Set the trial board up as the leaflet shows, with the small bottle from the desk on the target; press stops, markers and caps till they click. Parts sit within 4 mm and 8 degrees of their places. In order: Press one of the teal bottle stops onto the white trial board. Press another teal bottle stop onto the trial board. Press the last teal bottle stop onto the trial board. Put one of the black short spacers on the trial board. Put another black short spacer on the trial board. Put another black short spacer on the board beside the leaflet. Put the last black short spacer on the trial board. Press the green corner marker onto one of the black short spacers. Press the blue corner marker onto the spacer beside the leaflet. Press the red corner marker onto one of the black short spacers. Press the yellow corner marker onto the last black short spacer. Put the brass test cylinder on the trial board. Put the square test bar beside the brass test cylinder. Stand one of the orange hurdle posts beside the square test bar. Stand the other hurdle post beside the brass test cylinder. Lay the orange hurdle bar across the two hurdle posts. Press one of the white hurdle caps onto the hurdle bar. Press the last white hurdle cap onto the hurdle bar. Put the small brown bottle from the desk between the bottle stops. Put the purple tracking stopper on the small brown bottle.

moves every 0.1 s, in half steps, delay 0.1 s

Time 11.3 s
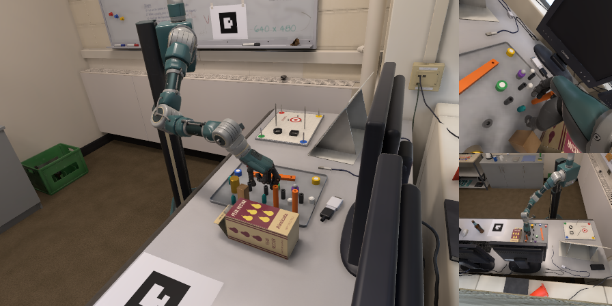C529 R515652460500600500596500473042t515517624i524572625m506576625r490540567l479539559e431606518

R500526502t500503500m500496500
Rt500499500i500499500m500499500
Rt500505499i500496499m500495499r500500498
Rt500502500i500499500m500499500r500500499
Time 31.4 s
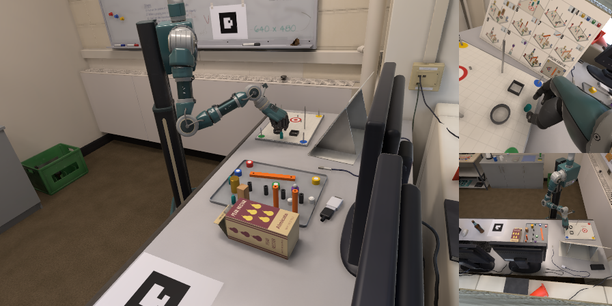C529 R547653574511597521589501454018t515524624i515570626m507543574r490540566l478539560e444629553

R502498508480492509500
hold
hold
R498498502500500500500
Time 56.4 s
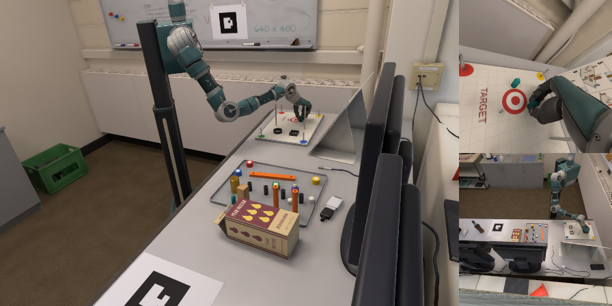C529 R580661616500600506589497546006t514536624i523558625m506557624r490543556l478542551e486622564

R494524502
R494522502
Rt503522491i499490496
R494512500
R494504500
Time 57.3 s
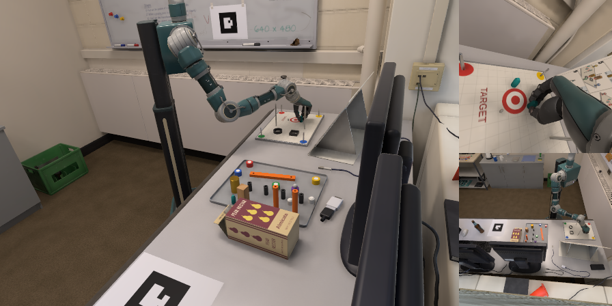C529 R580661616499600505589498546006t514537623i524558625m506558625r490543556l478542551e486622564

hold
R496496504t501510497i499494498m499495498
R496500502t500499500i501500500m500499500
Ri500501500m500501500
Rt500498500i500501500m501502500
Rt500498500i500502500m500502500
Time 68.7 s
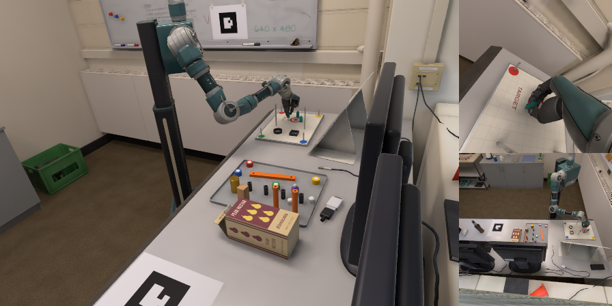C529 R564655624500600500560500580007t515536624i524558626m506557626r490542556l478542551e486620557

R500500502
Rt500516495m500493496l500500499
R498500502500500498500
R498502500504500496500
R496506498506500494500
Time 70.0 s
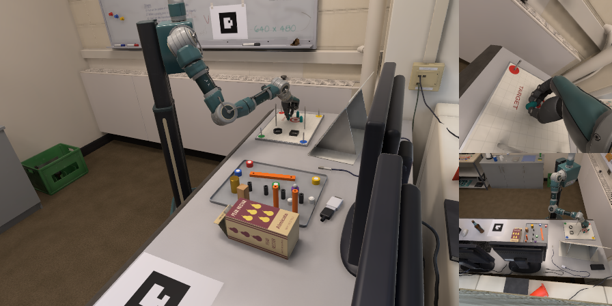C529 R565658624502600503560496580007t515535625i525558626m506557625r490543556l478542551e483621556

R498504502t501514495i498492497m500493497
R498510502500500498500t502518494i497490496m500492496
R498516502t502518493m500491496
R498518502t502519493
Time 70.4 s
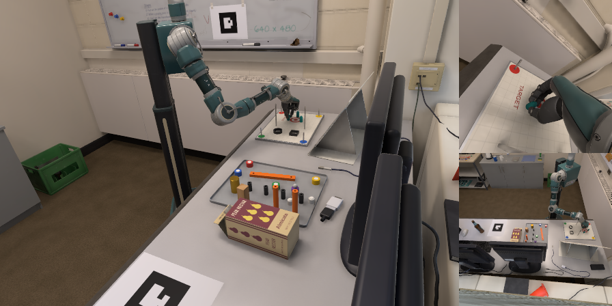C529 R565659624503600504560495580006t515535624i524557626m506557625r490543556l478542551e483622556

R498518500t503521492i498489496
R498522500t503523491m500491495
R498526500i498488495
R498526500
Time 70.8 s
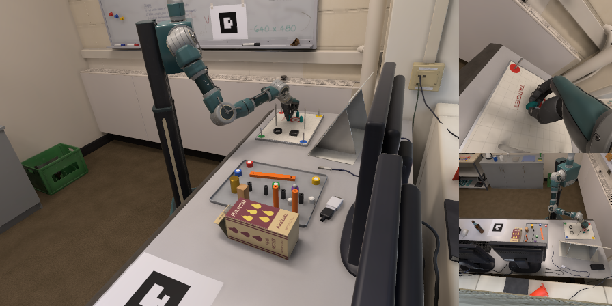C529 R565660624504600504560494580006t515535624i524557625m506556624r490543556l478542551e483622557

Rm499491496
hold
R496514500
R496506500
R498500502
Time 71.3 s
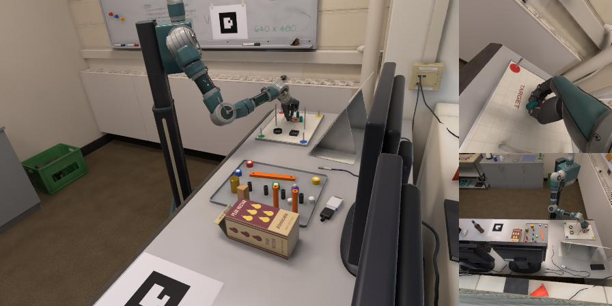C529 R565660624504600504560494580005t515535624i525556625m506555624r490543556l478542551e482622557

R498496502
R498496502
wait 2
R498498502t501512496i498494498m500495498
R498500500t500499500i500499500m500499500
Ri500501500m500501500
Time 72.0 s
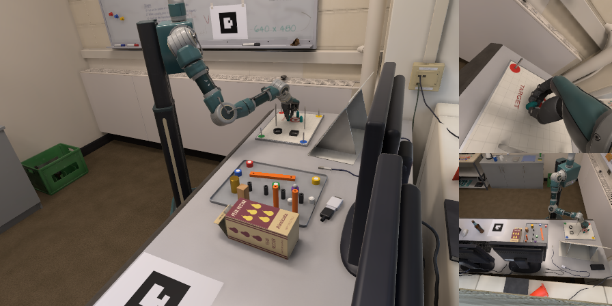C529 R565660624503600504560495580006t514535624i525557625m506556625r490543556l478542551e483622556

Rt500499500i500502500m500502500
R498500500t500499500m500502500
R498494500t500498500i500502500m500503500
R498474500t500492500i500509500m500510500r500498503l500499503
R496448496500502500500t500492500i499512499m500513500r500499503
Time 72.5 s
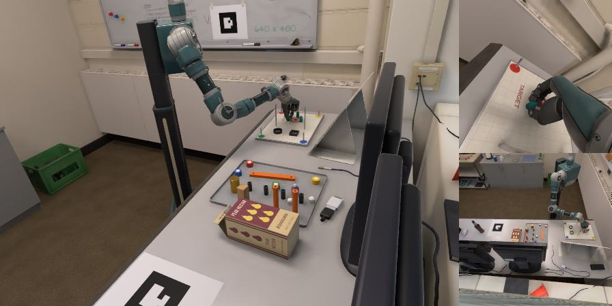C529 R565660624503600504560495580012t514532624i525560626m506558625r490543556l478542551e483622556

R489422480500506500500i499509500m500509500r500498507l501498506e501494482
R483408459500512500500t501497500i499503500m500503500r500500504l501499503
R476412435500518500500r500500504
R471426417500522502500r500500502l500500502
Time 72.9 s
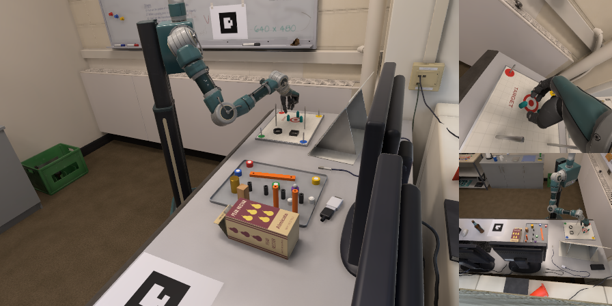C529 R563646619504600504563495577030t514525624i524570625m506570625r490541562l478539556e483621553

R467440407498524502500r500500502
R467448403498526502500r500500502
R466452399498528502500r500499501l500500502
R466458397500528502500r500499501e450484442
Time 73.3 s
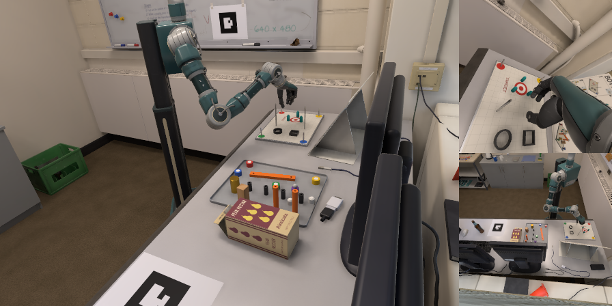C529 R558633601504600503575495566030t515524624i524570625m506569625r490541564l478539558e476618541

R464466395500528502500r500499501e444484446
R464478393498528502500l501500501
R464490391498530502500
R464500391498530502500
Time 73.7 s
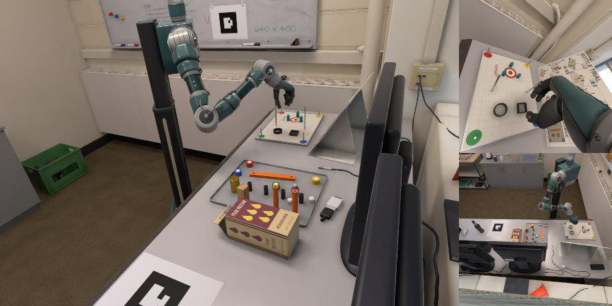C529 R551627580503600502587496550030t515524624i524569625m506569625r490540566l478539559e465615529

R464504391498530502500
R464506391498530502500e423484477
R462506391500528502500e424488487
R462506391500528500500
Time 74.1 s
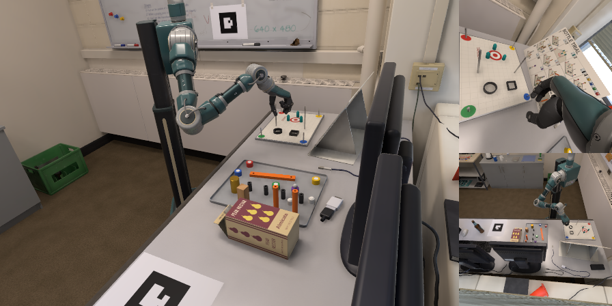C529 R545627560502600501594497533030t515524624i524569625m506569625r490540566l479539560e450611522

R464504391498530500500
R464504391498530502500
R464506391498530502500
R464508389498530502500
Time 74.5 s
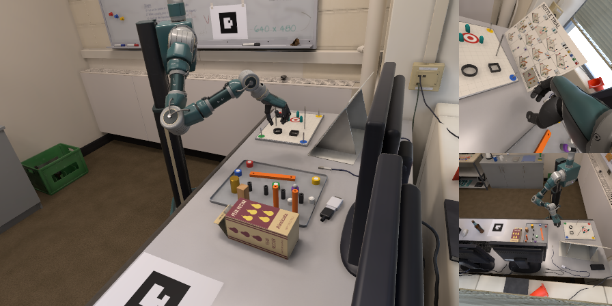C529 R537628535502600501599498511030t515524624i524569625m506569625r490540566l479539560e437609520

R464510389498530502500
R464512391498530502500
R464524395500528500500
R466534397500528500500
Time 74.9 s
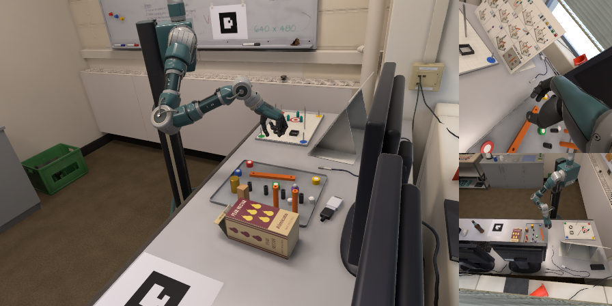C529 R531630515501600500600499493030t515524624i524569625m506569625r490540566l479539560e429608521

R466544397498528502500
R468546399498528502500
R468548399498526500500
R467548403498526500500
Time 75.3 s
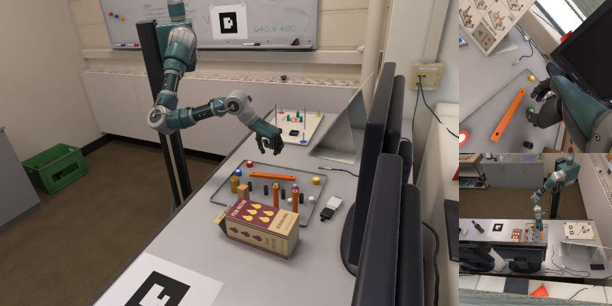C529 R524639491500600500596500472030t515524624i524569625m506569625r490540566l479539560e425609523

R471556417500524500500
R478560433500520500500
R487558460498512500500
R495544482
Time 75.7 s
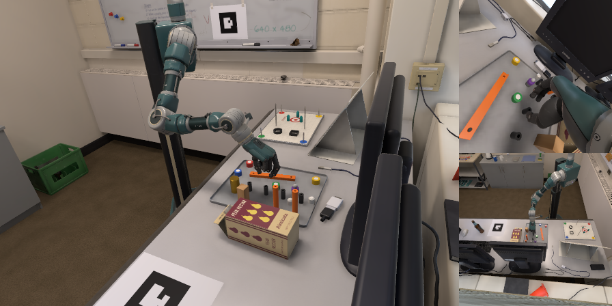C529 R519650474500600501590500457030t515524624i524569625m506569625r490540566l479539560e426610524

R498524498
R500508500
R500500502
hold
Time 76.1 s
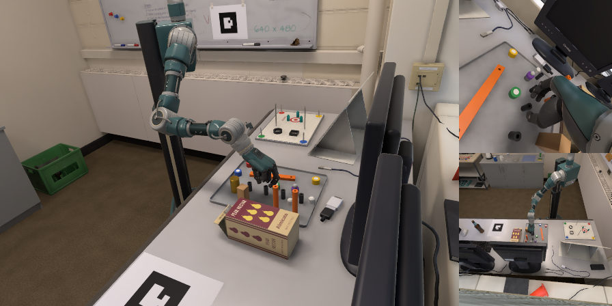C529 R518656471500600500589500455030t515524624i524569625m506569625r490540566l479539560e427611525

hold
R498512502t500505500i500495500m500496500
R498524502500502502500
R500530502t500505500i500495500m500496500
R500522502t500505500i500495500m500496500
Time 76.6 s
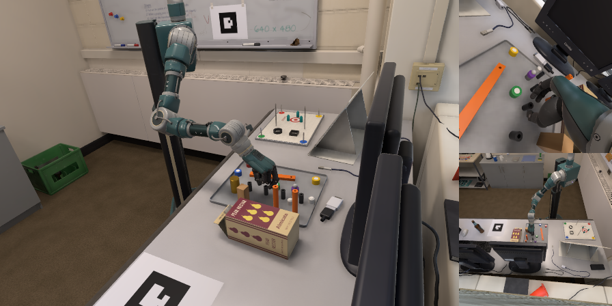C529 R518658471500600500589500454023t515527625i524566625m506566625r490540566l479539560e427612526

R500514502t500504500i500495500m500496500
Rt500504500i500495500m500496500
R500500502t500505500i500495500m500496500
Ri500495500m500496500
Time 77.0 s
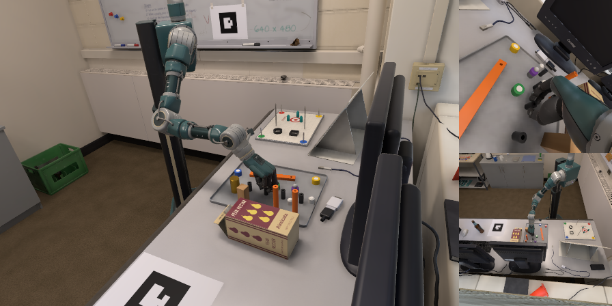C529 R518662471499600500589501454014t515532625i524561625m506562625r490540566l479539560e428612527

Rt499500500i500499500m500496501
Rt500499499m500496500
Rm500495500
Rt500503499i499498499m500499499
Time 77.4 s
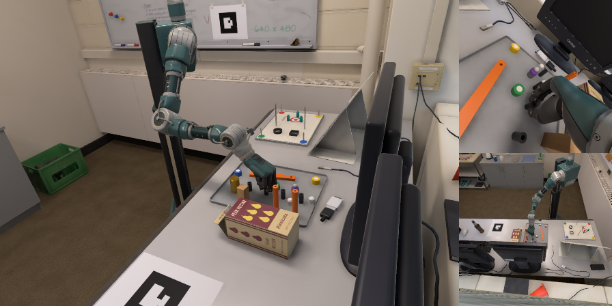C529 R518662471499600500589500454010t515533625i524559626m506557626r490540566l479539560e428612527

Rt501508499i499496499m500498499r500500499l500500499
Rt501510498i499495499m500498498r500500497l500500497
Ri499494498m500496498
Rr500500497l501500497
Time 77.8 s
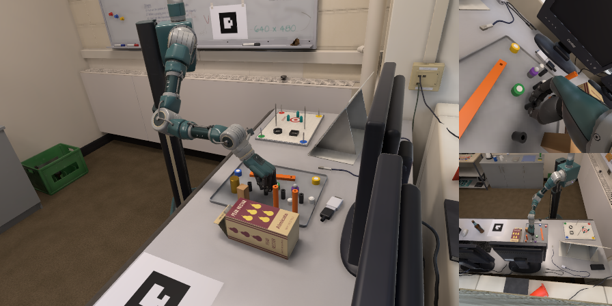C529 R518662471499600500589501454008t515534624i524559626m506556625r490540565l479539559e428612527

Rt501508498r500500497l501501498
Rm500498499l501501498
Rr500500497l500500498
R500486504
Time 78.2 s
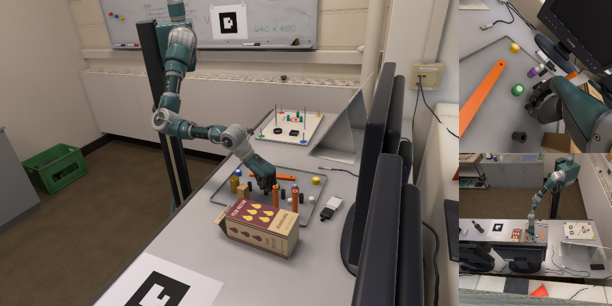C529 R518662471499600500589501454007t515534625i524558625m506555625r490540561l479540555e428612527

R502462506500498500500r500501497l500500498
R511440520500496500500
R524430545500490500500
R538436569500486500500r499501499l500501499
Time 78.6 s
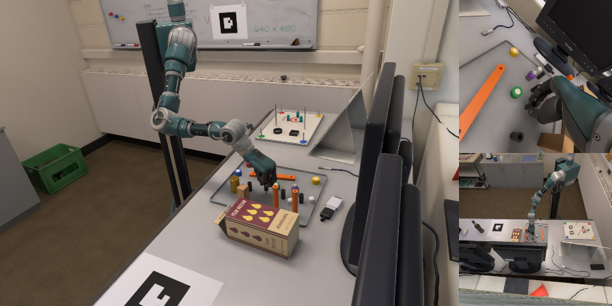C529 R519656472499600500589500455007t515534625i524558626m506555625r490541558l479540553e427611525

R549450590500480500500
R556466600502478500500t502510497r499501499l500501499
R560474604502478500500t502509497r500501499l500501499
R560474604500478500500t502510497
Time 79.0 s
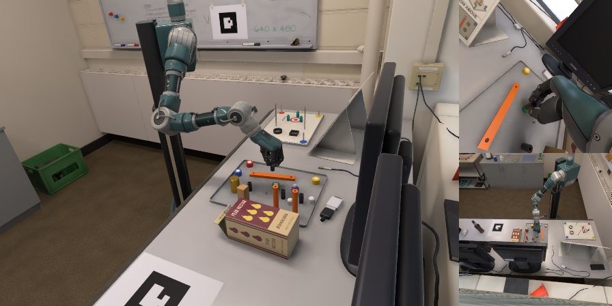C529 R526646486500600499593500464007t515534625i524558626m506555625r490542557l478541552e429611524

R558474606500478500500t501508497r500501499
R558472604500478500500t501509497i498493498
R558474604502478500500t501508498
R558474604502478500500
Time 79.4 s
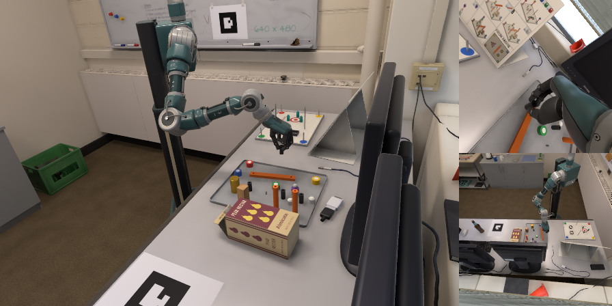C529 R539640509499600499598501481007t515535624i524558626m506555625r490543556l478542551e437612524

R558474604500478500500t502508498e564510504
R558472604500478498500i499494498m500498500
R558474606502478498500
R556474606502478500500t502509498
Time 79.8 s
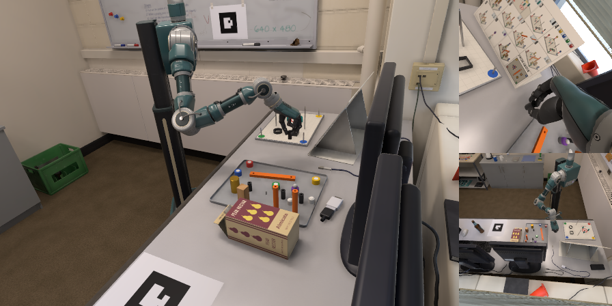C529 R551635530499600499600501496007t515534624i524558626m506555625r490543556l478542551e450613524

R556474604500478500500t502510497i499493498m500498499
R556472604500478500500t502512496i499492497m500497498
R556472604502478498500t502510497i499493498
R556474604502478498500t501508498m500498499
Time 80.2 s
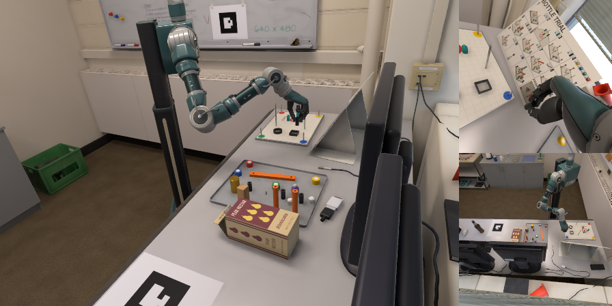C529 R563630550499600499599501511006t515535624i524558626m506555625r490543556l478542551e466613528

R556474604500478498500
R556474604500478500500m500499500
R556474606500478500500
R556478606502480500500
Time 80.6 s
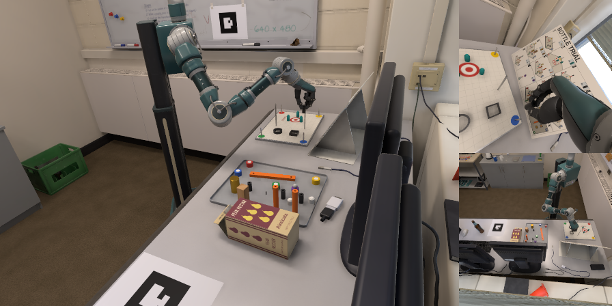C529 R574625571499600499597501526007t515535624i525558626m506555625r490543556l478542551e483613537

R556484606500478498500t502509497m500498499
R556496604500478498500t503511496i498492497m500497498
R556514602500478498500t503512496m500496498
R556530602502480500500
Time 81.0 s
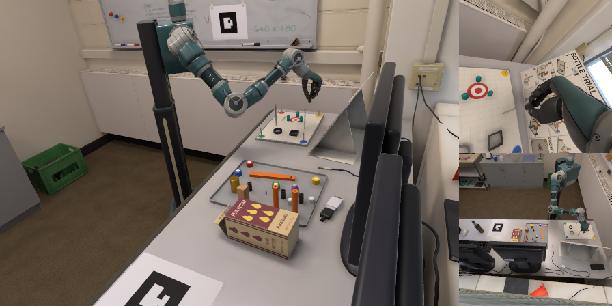C529 R586622592499600499591501541006t515535624i525558626m506555625r490543556l478542551e498609549

R554540600502480498500m499497499
R552544598500480498500
R552546598500480498500
R549550592500480498500e546462564
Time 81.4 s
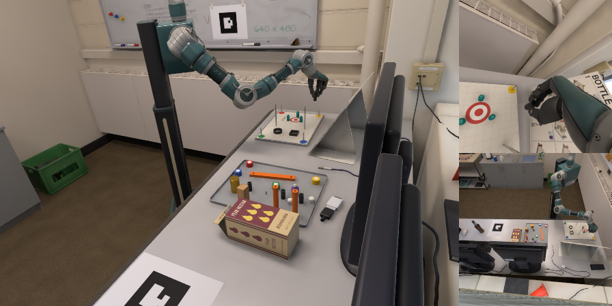C529 R597629612499600499585501553006t515535624i525558626m506555625r490543556l478542551e507606563

R543558580500484498500e538462559
R530560555502488498500
R515554533502494498500
R506536512
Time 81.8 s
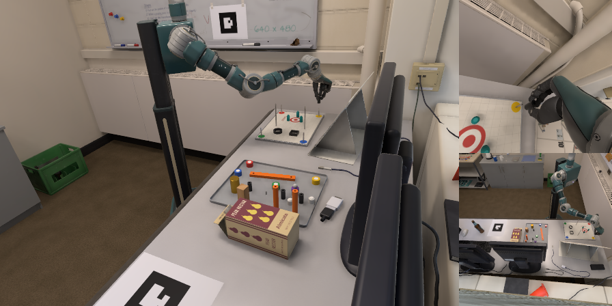C529 R606640628499600499578501563006t515535624i525558626m506554625r490543556l478542551e515599576

R500518502i498491497m500499500
Rt502508498i498492497m501500500
hold
hold
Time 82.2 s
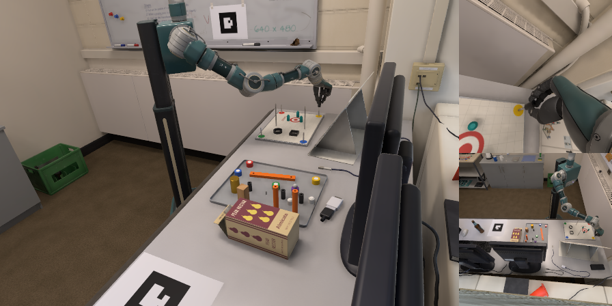C529 R607645630500600500577500564006t515535624i525558626m506555625r490543556l478542551e515599578

Ri498493498
hold
R496498502
R494500502
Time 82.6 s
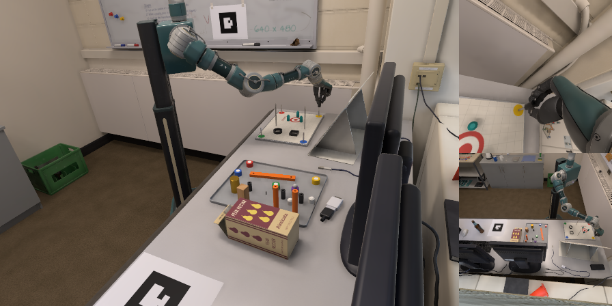C529 R607645630500600500577500564007t515535624i524559626m506555625r490543556l478542551e515599578

hold
hold
hold
R498500498508500498500
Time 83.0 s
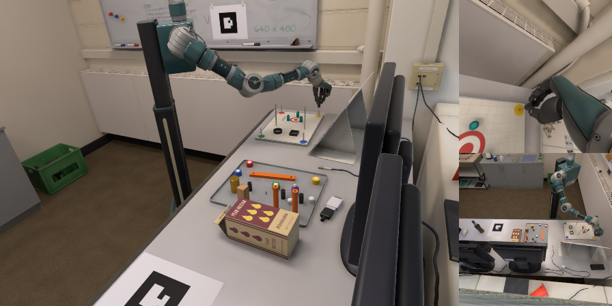C529 R607645630500600500577500564007t515535624i524559626m506555625r490543556l478542551e515599578

R498502496512500496500
R498504494510500496500
R498504500
R496506502
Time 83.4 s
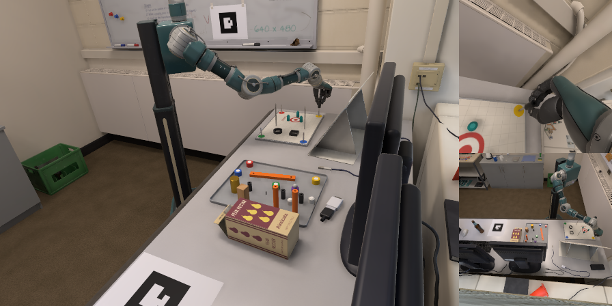C529 R607646629502600506577495563007t515535624i524559626m506555625r490543556l478542551e513601576

R496508504
R498506502
hold
hold
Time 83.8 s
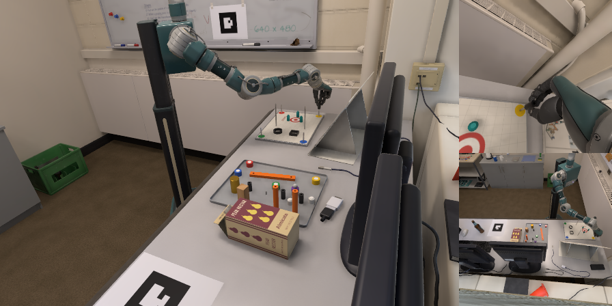C529 R607648629502600506577495564007t515535624i524559626m506555625r490543556l478542551e513601577

hold
hold
R496512502
R496528500
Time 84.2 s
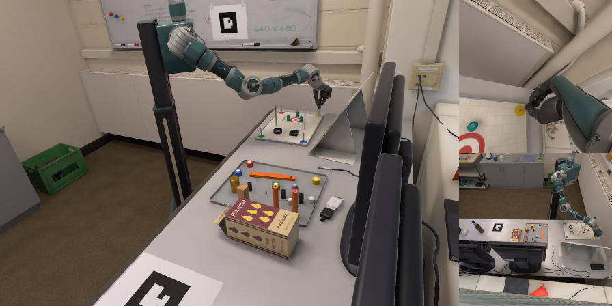C529 R607648629502600506577495564007t515535624i524559626m506555625r490543556l478542551e513601577

R496542500
R498540500
R498534500
R498526500
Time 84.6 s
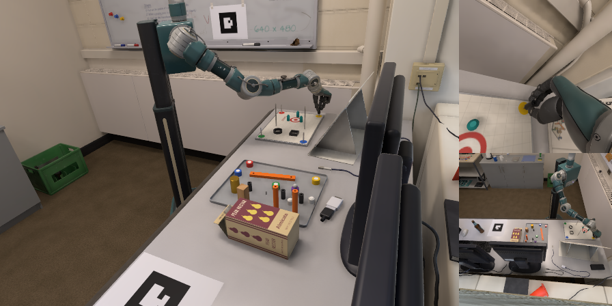C529 R607655629502600506577495564007t515535624i524559626m507555625r490543556l478542551e512602578

R496516502
R496510502
hold
hold
